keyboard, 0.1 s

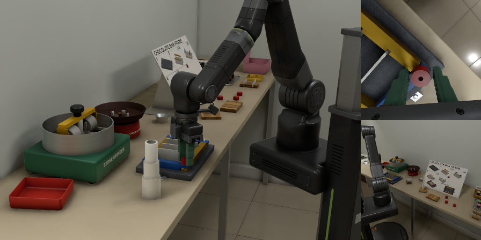R 24 583 1349, 0 100 0, 49 0 -87, 34. Base. Camera 639, 0 32 95, 100 -1 0

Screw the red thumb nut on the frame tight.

> x34
